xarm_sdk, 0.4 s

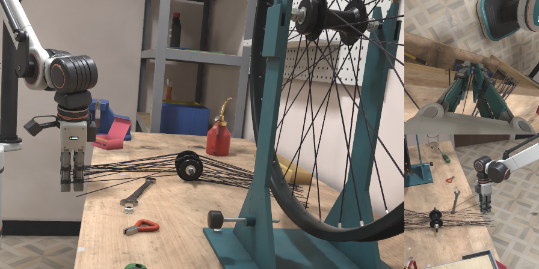R 568 -27 -3, -19 20 -96, -77 58 27, 13. Camera 1302 -673 275, -52 84 -15, 84 54 10
arm.set_servo_cartesian([568.4, -27.1, -3.5, 164.2, 2.6, -127.9])
arm.set_gripper_position(92)

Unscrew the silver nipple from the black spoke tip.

arm.set_servo_cartesian([568.3, -28.3, -3.0, 151.7, 3.5, -125.7])
arm.set_gripper_position(0)
